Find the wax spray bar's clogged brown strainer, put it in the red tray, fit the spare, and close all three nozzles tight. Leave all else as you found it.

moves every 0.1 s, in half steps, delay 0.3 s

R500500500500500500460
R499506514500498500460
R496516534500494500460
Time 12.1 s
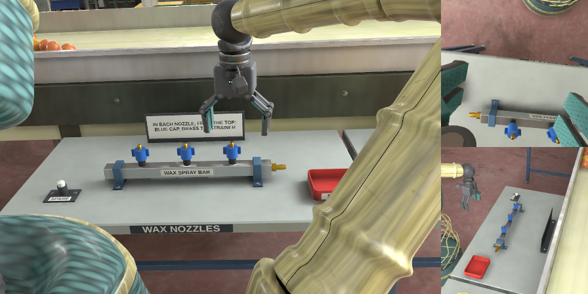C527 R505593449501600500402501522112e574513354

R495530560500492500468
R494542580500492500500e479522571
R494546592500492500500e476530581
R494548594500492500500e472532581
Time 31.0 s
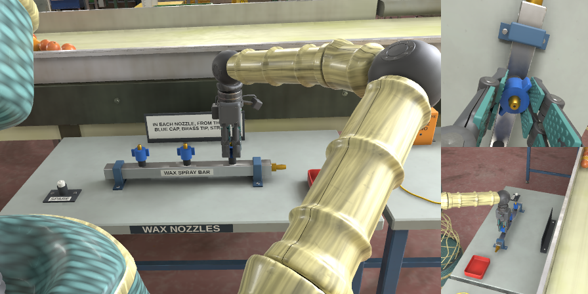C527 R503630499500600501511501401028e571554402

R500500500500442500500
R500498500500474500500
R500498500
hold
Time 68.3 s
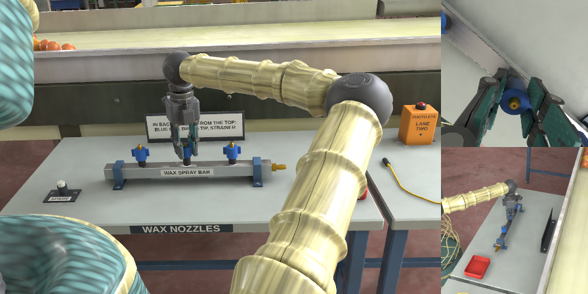C527 R471630501499600500592501539028e558569418

R498462500
R498470500
R500484500
hold
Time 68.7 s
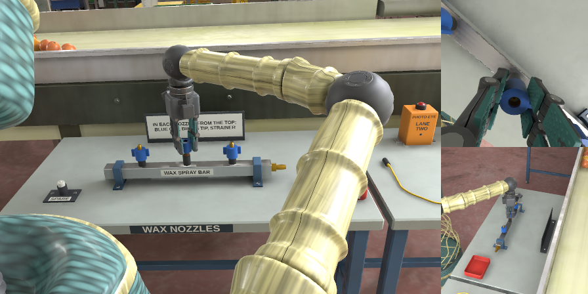C527 R470624501499600499592501539028e557567417

R500500500
hold
R500494500
R500478502
R499464512e488490503
R500468540e471498515
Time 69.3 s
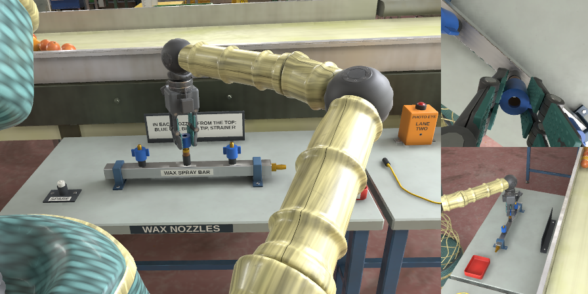C527 R471622501499600499592501539028e557566417

R501486570e455506526
R500510580e449516532
R501536570e457526530
R502568550e475538525
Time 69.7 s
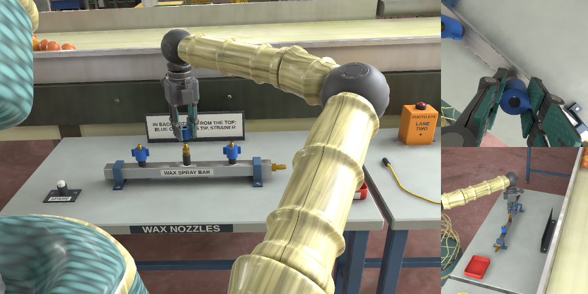C527 R471616507499600499592501539028e551565420

R500594534e491550520
R501606520e499552516
R500600508e503548512
R500580502e506540508
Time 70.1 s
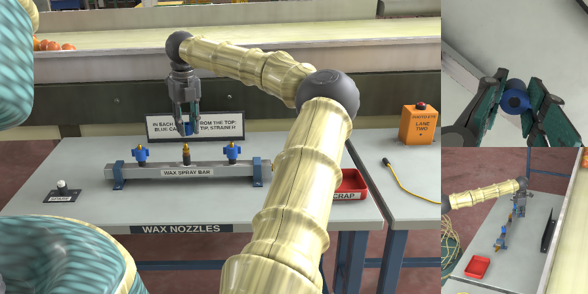C527 R471626520499600499592501539028e545573426

R498560500
R500542498
R500526498
R500512500
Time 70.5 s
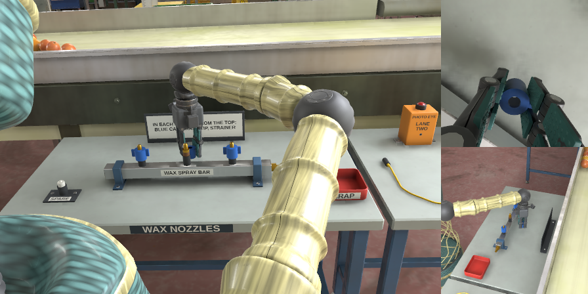C527 R472646522499600499592501539028e545582428

hold
hold
R500502500500500500530
hold
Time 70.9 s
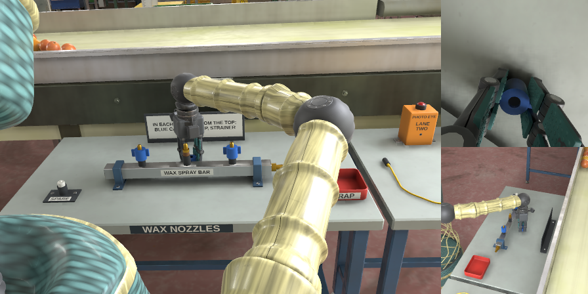C527 R471651522500600500592501539028e545583428

hold
hold
hold
hold
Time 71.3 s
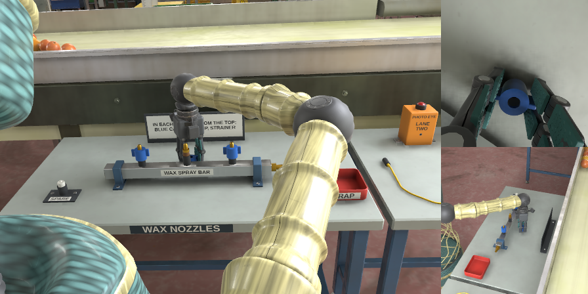C527 R472651522500600499592501539058e545583428

R498478500
R498452500e498480496
R500424498e498470494
R500410498500500500478e496462492
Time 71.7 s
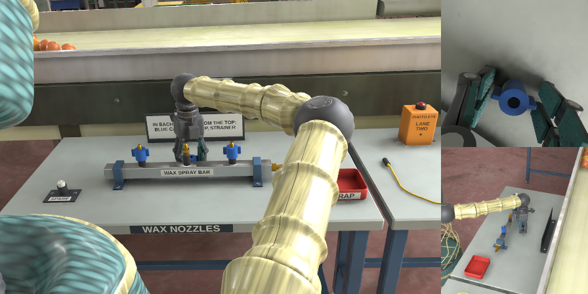C527 R471650522499600499592501539058e545582428

R500402494e494452490
R499404484e499450486
R498416466e513456481
R498434448e527462475
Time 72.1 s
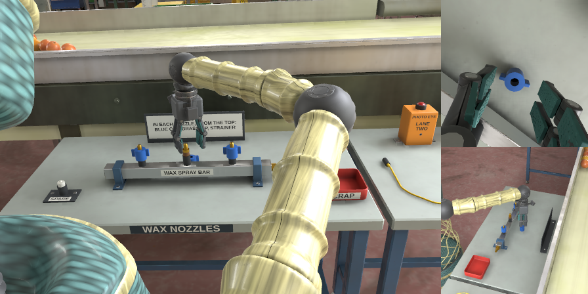C527 R472631521499600500592501539040e545574426

R499462434e539472472
R497490424e545484472
R497506434e539494478
R498510454
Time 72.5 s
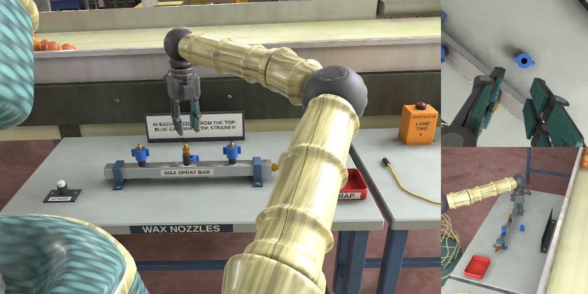C527 R471616511500600500592500539036e550565421

R499508478
hold
hold
hold
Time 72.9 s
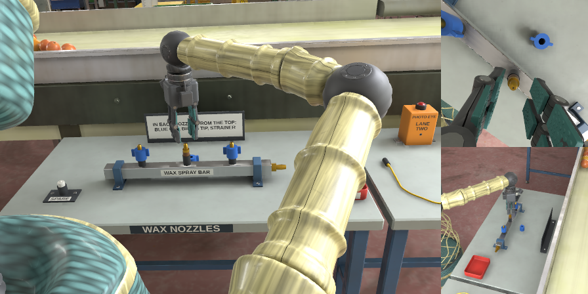C527 R470618501500600500592500539036e557564417

R500522500
R500544500
R502548500
R500534500e506520504
